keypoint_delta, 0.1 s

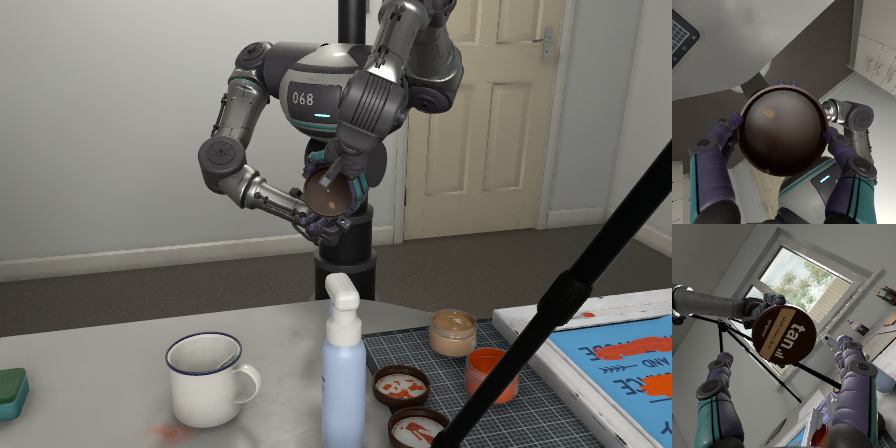R -12 274 822, 2 -54 -84, -59 67 -45, 83, tips 0 -49 96, 8 48 97, -8 48 97. L -7 245 778, -27 77 58, -80 -51 31, 65, tips 0 39 97, 8 -38 97, -8 -38 97. Camera 1219, 0 36 93, 100 0 0

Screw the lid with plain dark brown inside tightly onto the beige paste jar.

R500500500500500500500500500i500500500m500500500 L500500500512508495488493504t500478499i500516500m500517500
